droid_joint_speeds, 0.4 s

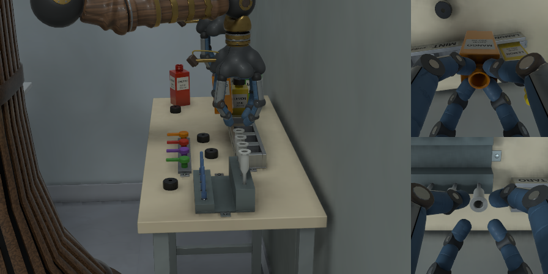R joints 64 24 -86 90 24 -92 -22, 592 -248 175, 0 0 -100, 71 71 0, 41, tips 0 -31 179, 30 0 179, 0 30 179, -30 0 179. L joints -69 9 60 97 -12 -98 -45, 576 125 212, 6 6 -100, -62 78 1, 20, tips 0 20 178, 21 0 178, 0 -20 178, -19 0 178. Torso joints 713. Base. Camera 458 -1734 656, 3 94 -34, 100 -4 -1

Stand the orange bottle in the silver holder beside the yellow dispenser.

[0.01, -0.01, -0.01, 0.01, -0.01, -0.01, 0.00, 0.79, 0.000, 0.000, 0.000, 0.000, 0.000, 0.000, 0.000, 0.000, 0.000, 0.000, 0.000, 0.000, 0.23, 0.32, 0.00, -0.34, -0.30, 0.23, 0.05, 0.97, 0.000, 0.000, 0.000, 0.000, 0.000, 0.000, 0.000, 0.000, 0.000, -0.002, 0.002, 0.003, 0.000, 0.000, 0.000, 0.000]
